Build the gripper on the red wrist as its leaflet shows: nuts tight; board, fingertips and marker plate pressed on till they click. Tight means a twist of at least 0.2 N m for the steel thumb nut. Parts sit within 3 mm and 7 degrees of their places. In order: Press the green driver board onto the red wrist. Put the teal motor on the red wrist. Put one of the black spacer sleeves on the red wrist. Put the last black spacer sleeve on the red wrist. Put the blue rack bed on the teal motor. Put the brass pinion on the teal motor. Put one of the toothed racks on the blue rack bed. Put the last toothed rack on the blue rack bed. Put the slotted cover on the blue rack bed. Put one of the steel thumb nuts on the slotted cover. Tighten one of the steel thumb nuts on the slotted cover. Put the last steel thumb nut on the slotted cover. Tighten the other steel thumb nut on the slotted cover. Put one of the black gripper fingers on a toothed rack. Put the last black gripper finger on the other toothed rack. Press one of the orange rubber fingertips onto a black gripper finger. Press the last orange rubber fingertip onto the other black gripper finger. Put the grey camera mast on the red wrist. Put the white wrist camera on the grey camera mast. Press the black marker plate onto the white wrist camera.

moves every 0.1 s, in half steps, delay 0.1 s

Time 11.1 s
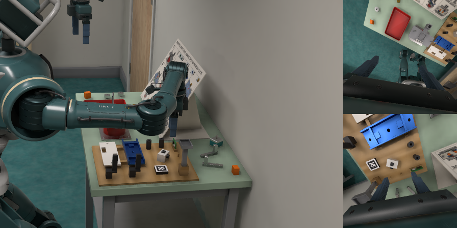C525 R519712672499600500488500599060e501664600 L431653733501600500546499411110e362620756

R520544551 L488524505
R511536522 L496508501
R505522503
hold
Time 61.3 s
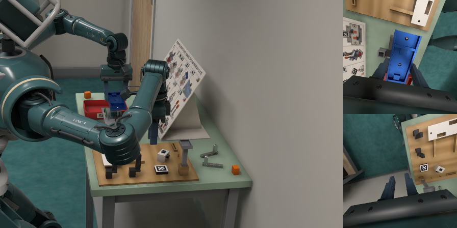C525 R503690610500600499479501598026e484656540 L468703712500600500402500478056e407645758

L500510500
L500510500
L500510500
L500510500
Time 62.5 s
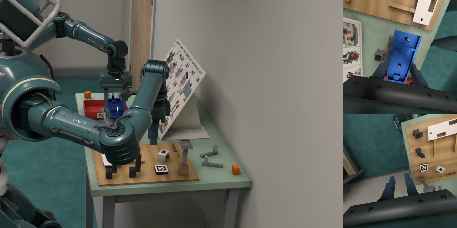C525 R503690610500600499479501598026e484656540 L468709712500600500402500478056e408648758

hold
L500500500500500500514
L500500500500500500508
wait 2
L500492500
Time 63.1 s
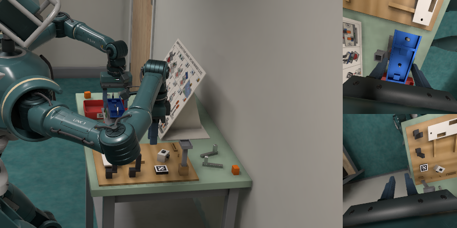C525 R503690610500600499479501598026e484656540 L468709712500600500402500478064e408648758

L499474502
L498462516500506500500
L496466553500522500500
L491480587500540500500
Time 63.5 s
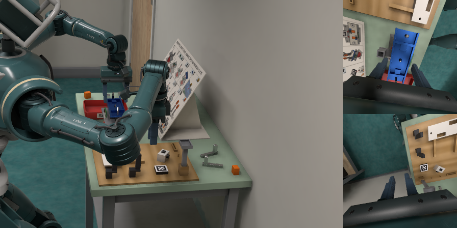C525 R503690610500600499479501598026e484656540 L468704714500600500402500482064e406646758

L483496605498552499500
L481510611500560500500
L492520616501568498500
L511526613501570498500e477512508
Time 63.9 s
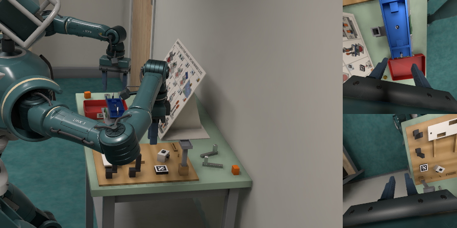C525 R503690610500600499479501598026e484656540 L465703738500600499403500523064e394649764

L534532604500570500500e511514499
L555536595502568499500e540516490
L566544588502564499500
L566550580501554498500
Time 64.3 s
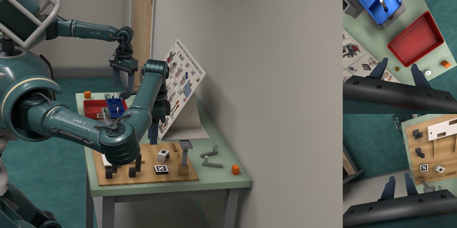C525 R503690610500600499479501598026e484656540 L473711761500600499426501568064e395653764

L554558568501538498500
L538560553502522499500
L519552530502510499500
L510538511
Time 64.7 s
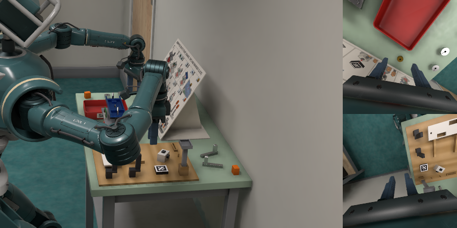C525 R503690610500600499479501598026e484656540 L482723774499600499445500584064e408659759

L504520501
hold
hold
hold
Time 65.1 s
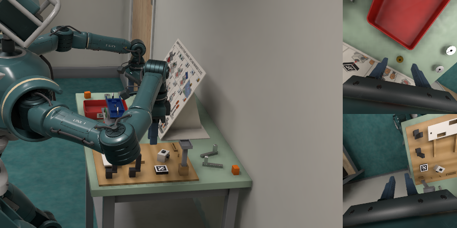C525 R503690610500600499479501598026e484656540 L483727775500600500446500584064e409662758

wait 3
L502518501502500499473
L502538501
L500542500502500501500
L500532500
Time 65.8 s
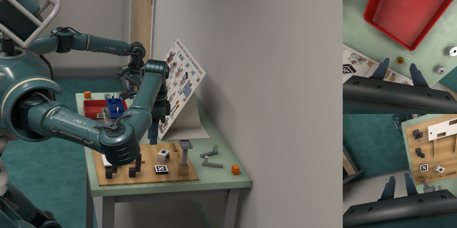C525 R503690610500600499479501598026e484656540 L483731775500600501446500584052e410664758

L501518498
hold
hold
hold
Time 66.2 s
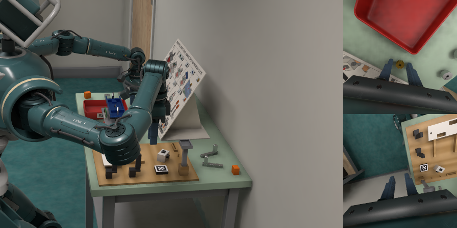C525 R503690610500600499479501598026e484656540 L483735775500600501446499584037e410666758

L500500500500500500463
hold
hold
hold
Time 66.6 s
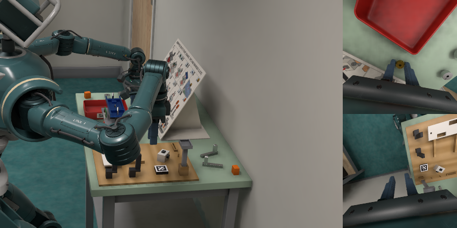C525 R503690610500600499479501598026e484656540 L483735775500600501446499584021e410666758

hold
hold
L500492500
L500474500
L497454487
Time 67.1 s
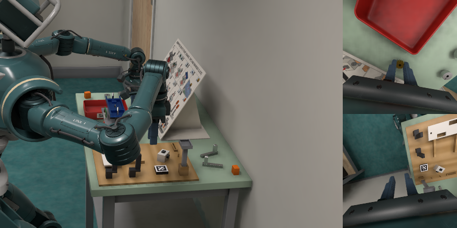C525 R503690610500600499479501598026e484656540 L483734775500600501446499584019e410665758

L491438464
L483430440500502500500
L479426416500506500500
L474428402498506501500
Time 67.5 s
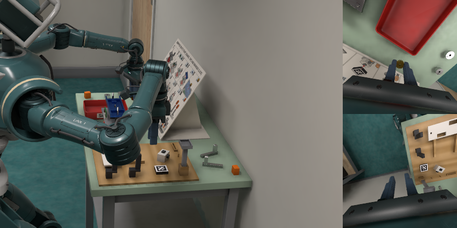C525 R503690610500600499479501598026e484656540 L481722767501600502446499584019e405659760

L472432395498506501500
L472436393498506501500
L471438391498506501500e499464496
L471444389499506502500
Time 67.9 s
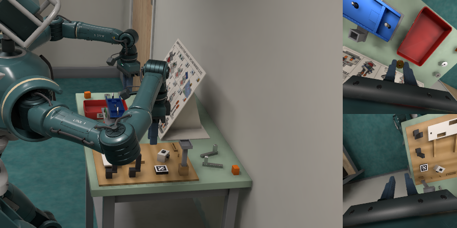C525 R503690610500600499479501598026e484656540 L475707745501600501450500587019e401652762

L470450387499504502500
L472468393498504501500
L475494407
L483520433
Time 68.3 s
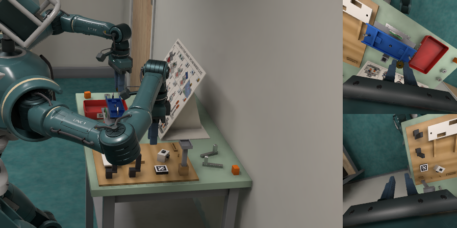C525 R503690610500600499479501598026e484656540 L469697721501600501453500588019e403646760

L494536469
L500532494
L500516500
hold
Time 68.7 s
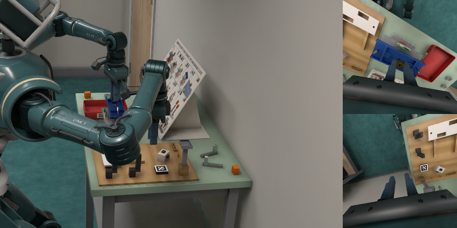C525 R503690610500600499479501598026e484656540 L467702713500600500454500589019e406647759

hold
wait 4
L502502501
L504506501502500501500
L504510499
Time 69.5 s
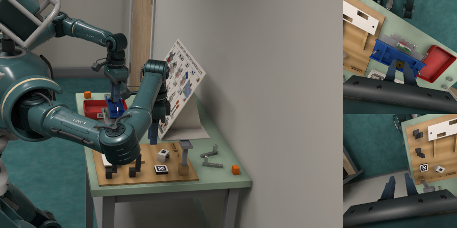C525 R503690610500600499479501598026e484656540 L467703713500600500454500589019e406648759

L502510499
L502510499
L501510498
L500510500
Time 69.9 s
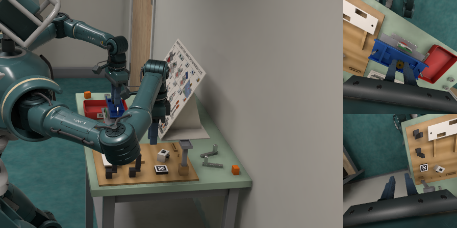C525 R503690610500600499479501598026e484656540 L468706713500600501454499589019e407649758

L500512500
L500512500
L500512500
hold
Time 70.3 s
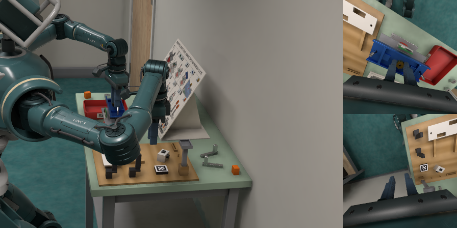C525 R503690610500600499479501598026e484656540 L468708712500600501454499589019e407650758

hold
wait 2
Le499482498
Le498460493
Le499450489
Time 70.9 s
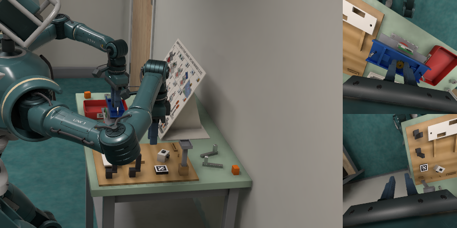C525 R503690610500600499479501598026e484656540 L468708712500600501454499589019e407649758

L501502498e500448485
Le501446482
Le501446480
R500500500 L498502499e502450478
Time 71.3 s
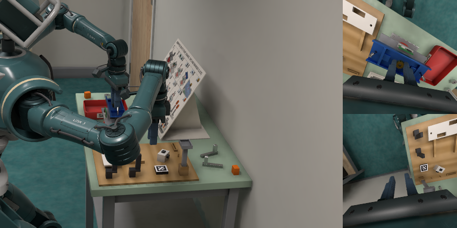C525 R503690610500600499479501598026e484656540 L468708713500600501454499589019e407637755

Le502468484
hold
hold
hold
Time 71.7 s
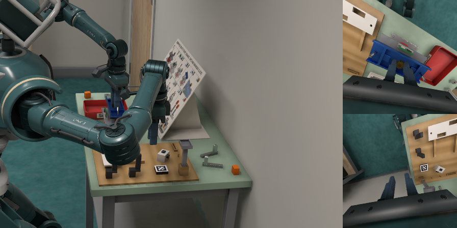C525 R503690610500600499479501598026e484656540 L468708713501600501453499589019e407630752

L500502500500500500515
L500502500500500500510
hold
hold
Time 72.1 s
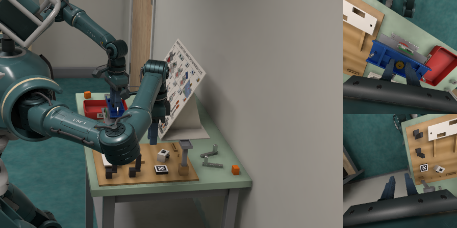C525 R503690610500600499479501598026e484656540 L468709713501600501453499589033e407630752

R501500502500502500500 L500498500
R511502513499510502500 L498482499499500502500
R523504529499524504500 L496460499
R537510549500544506500 L488436505498500501500
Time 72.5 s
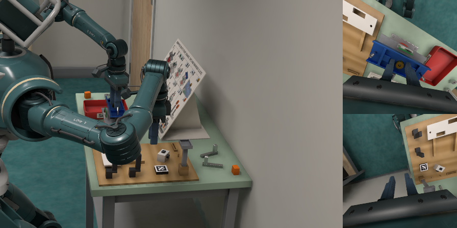C525 R504690611499600499482501598026e485656541 L468707712500600501454499589029e407630752

R548514569502564509500 L476420512497500503500
R556518579503582511500 L464418519
R558520584505594512500 L456420524498500501500
R557522583508600510500 L452424526e433480511
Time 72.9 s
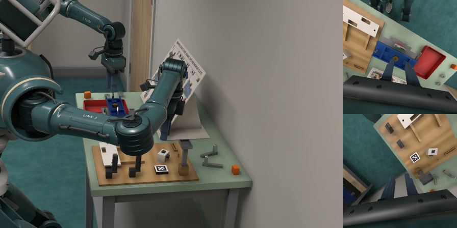C525 R514693625493600502528500596026e493656554 L463691715499600500453500588029e399625754

R557522583510602509500e521504555 L447426529498500499500
R558522579513602507500e517502552 L447428529
R558520577513602506500e513504545 L446430531
R560522578515602504500 L443434535500500500500
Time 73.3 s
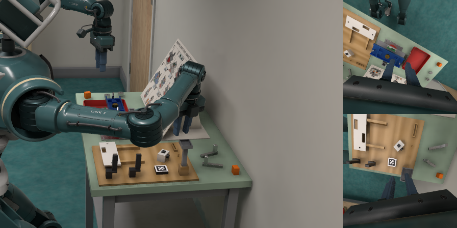C525 R526698643491599514586501551026e498657568 L451674721499600498453502588029e384622756

R562524578516602500500 L439438536
R564528577515602498500 L433448536502500499500
R568530580514602495500 L430458537
R572536581513600491500 L440482532504500501500
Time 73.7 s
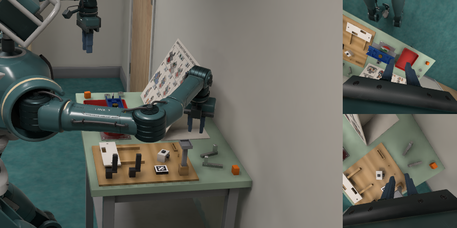C525 R539703660506596526597501476026e501659579 L438660729501600498453502588029e369624759

R575544584511596490500 L454502525
R567552576508572492500 L477508515
R555554566506544493500 L493504504
R536552543503522495500
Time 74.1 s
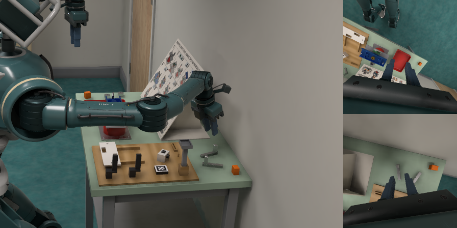C525 R554713677527594522562500421026e501662600 L428659734501600499453501588029e361629761

R518544519501508496500
R507526504
hold
hold
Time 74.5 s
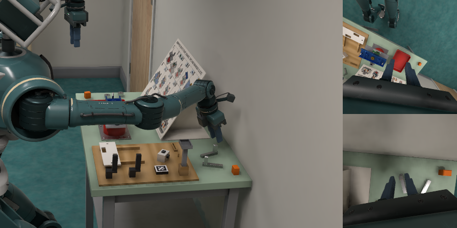C525 R559722683531593520553500415026e498667610 L428659734500600500453500588029e361629761

hold
hold
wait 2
R501512502500498500500
R501524502500496500500
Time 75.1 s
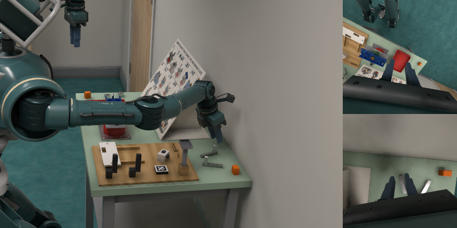C525 R559722683532593520554500416026e499667610 L428659734500600500453500588029e361629761

R499534502
R500536500
R500530500
R500520500
